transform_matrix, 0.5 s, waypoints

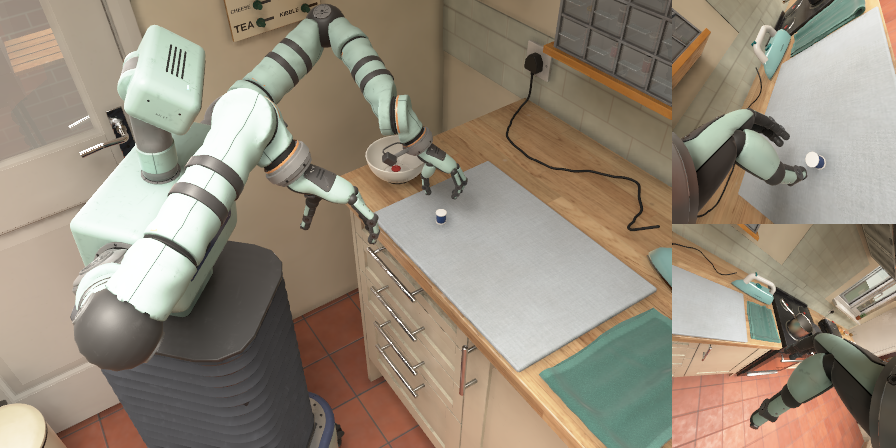R 410 -131 364, 0 0 -100, 100 0 0, 81, tips 13 -10 103, 18 89 104, 3 90 105. L 494 285 96, -1 1 -100, -100 -1 1, 42, tips 13 -12 105, 18 -67 105, 3 -66 105. Camera 639 -731 960, -27 69 -68, 96 27 -10
right matrix: 0.000 1.000 -0.004 0.410 1.000 0.000 0.000 -0.131 0.000 -0.004 -1.000 0.364; gripper: 0.081; thumb: 0.013 -0.010 0.103; index: 0.018 0.089 0.104; middle: 0.003 0.090 0.105
left matrix: 0.013 -1.000 -0.010 0.494 -1.000 -0.013 0.006 0.285 -0.006 0.010 -1.000 0.096; gripper: 0.042; thumb: 0.013 -0.012 0.105; index: 0.018 -0.067 0.105; middle: 0.003 -0.066 0.105

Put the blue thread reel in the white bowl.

right matrix: -0.001 1.000 -0.003 0.410 1.000 0.001 0.001 -0.130 0.001 -0.003 -1.000 0.364
left matrix: 0.000 -1.000 -0.005 0.496 -1.000 0.000 0.000 0.282 0.000 0.005 -1.000 0.030; gripper: 0.041
